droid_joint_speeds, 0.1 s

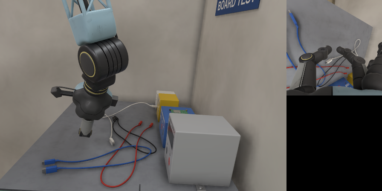R joints 29 57 0 105 -130 -46 41, 625 -138 88, 7 60 -80, 39 72 57, 13, tips 0 -19 176, 30 124 157, 0 17 178, -30 125 157. Torso joints 681. Camera 413 -744 378, 55 79 -29, 83 -55 7

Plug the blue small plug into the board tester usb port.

[-0.21, -0.12, -0.14, 0.17, -0.34, 0.32, 0.22, 0.91, 0.000, 0.000, 0.000, 0.000, 0.000, 0.000, 0.000, 0.000, 0.000, 0.000, 0.000, 0.000, -0.001]
